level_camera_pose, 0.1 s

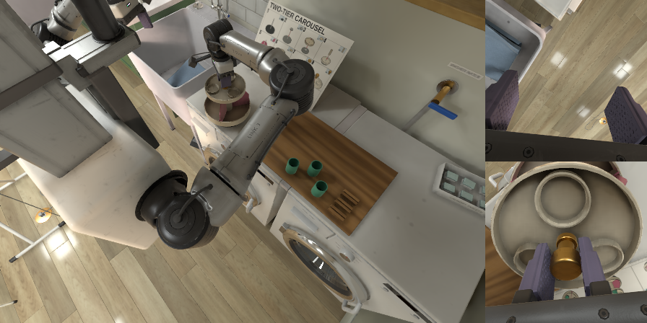R -81 581 658, 0 100 0, -36 0 93, 28. L -369 451 750, 20 98 -7, -35 0 -94, 94. Base. Camera 770, -2 88 47, 100 2 0
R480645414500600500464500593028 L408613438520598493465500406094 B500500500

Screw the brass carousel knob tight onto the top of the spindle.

R480647415500600500516500599021
